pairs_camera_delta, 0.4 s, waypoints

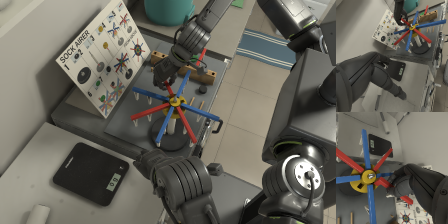R -2 -88 874, 9 35 93, -93 37 -5, 7, tips 12 30 105, 21 49 106, 5 51 105, -8 36 47, -18 35 43. L -19 145 617, -3 61 79, 51 69 -51, 81, tips 13 10 103, 18 -89 104, 3 -90 105, -11 -90 102, -24 -88 86. Base. Camera 939, 7 -55 -83

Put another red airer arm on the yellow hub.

R: position x=-2 y=+5 z=+4 rotation rx=+0.3 ry=+0.0 rz=+0.3 grip=-7 thumb thumb_x=+1 thumb_y=+14 thumb_z=-5 index index_x=-2 index_y=-7 index_z=-3 middle middle_x=+0 middle_y=-5 middle_z=-2 ring ring_x=+0 ring_y=-1 ring_z=+1 little little_x=+1 little_y=-1 little_z=+1 | L: position x=+0 y=+0 z=+0 thumb thumb_x=+0 thumb_y=+0 thumb_z=+0 | base forward=+0 left=+0 turn_left=+0.0
